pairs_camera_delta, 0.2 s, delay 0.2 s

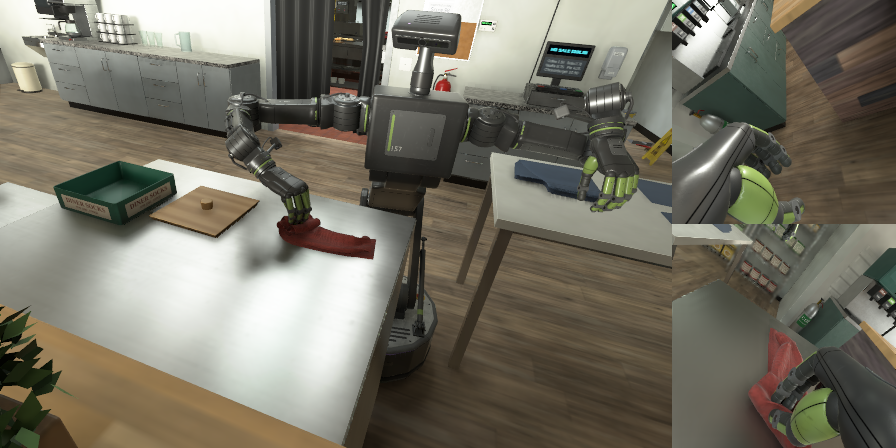R -92 -18 891, 17 89 43, 88 6 -47, 5, tips 15 35 124, 21 55 126, 3 56 125, -12 50 122, -28 52 110. L 568 -52 787, -6 85 52, -3 -52 85, 36, tips 15 -21 125, 21 -73 125, 4 -72 125, -12 -73 121, -28 -75 109. Base. Camera 491, 7 -85 -52

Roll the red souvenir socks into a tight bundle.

R: position x=+12 y=-16 z=-19 rotation rx=+11.2 ry=-11.3 rz=+19.6 grip=-5 thumb thumb_x=+0 thumb_y=+4 thumb_z=-1 index index_x=+0 index_y=-4 index_z=-1 middle middle_x=+1 middle_y=-2 middle_z=+0 ring ring_x=+0 ring_y=-3 ring_z=+0 little little_x=+0 little_y=-2 little_z=-1 | L: position x=+0 y=+1 z=+0 rotation rx=+0.1 ry=+0.0 rz=+0.1 grip=-1 thumb thumb_x=+0 thumb_y=+0 thumb_z=+0 index index_x=+0 index_y=-1 index_z=+0 middle middle_x=+0 middle_y=+0 middle_z=+0 ring ring_x=+0 ring_y=+0 ring_z=+0 little little_x=+0 little_y=+0 little_z=+0 | base forward=+0 left=+0 turn_left=+0.0
